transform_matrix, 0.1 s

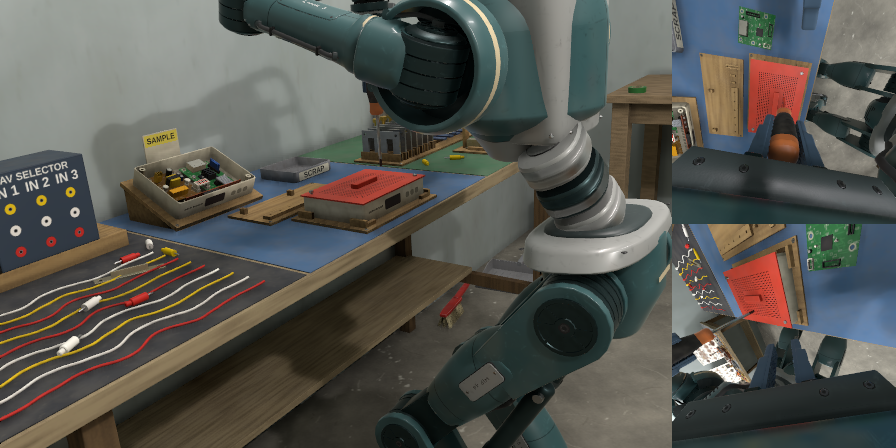R 318 -201 147, -17 66 -73, 0 -74 -67, 21. L 334 -51 232, -1 -1 -100, -100 7 1, 29. Base. Camera -394 969 376, 61 -73 -31, -78 -62 -8
right matrix: 0.986 -0.001 -0.168 0.318 0.112 -0.741 0.662 -0.201 -0.125 -0.671 -0.731 0.147; gripper: 0.021
left matrix: -0.075 -0.997 -0.007 0.334 -0.997 0.075 -0.013 -0.051 0.014 0.006 -1.000 0.232; gripper: 0.029
base: 0.000 0.000 0.000

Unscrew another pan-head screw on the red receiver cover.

right matrix: 0.986 -0.001 -0.167 0.318 0.112 -0.741 0.662 -0.201 -0.125 -0.671 -0.731 0.147
left matrix: -0.489 -0.872 -0.012 0.325 -0.872 0.489 -0.009 -0.065 0.014 0.006 -1.000 0.232; gripper: 0.000
